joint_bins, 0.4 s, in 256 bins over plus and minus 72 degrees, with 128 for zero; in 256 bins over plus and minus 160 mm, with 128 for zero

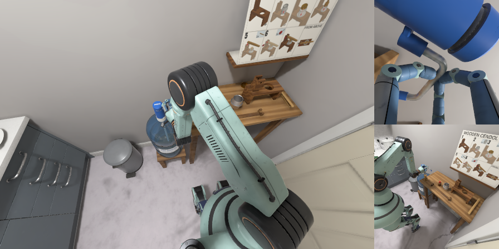R joints -24 54 119 16 -91 -7, 560 194 90, 99 13 -2, 1 6 100, 10, tips 0 -10 130, -1 12 133, -12 12 133. Torso joints 253. Base. Camera 38 193 685, 50 -10 -86, -20 -98 0

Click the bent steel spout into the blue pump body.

130 124 132 126 128 128 0 128 128 128 127 130 129 128 128 128 128 128 128 128
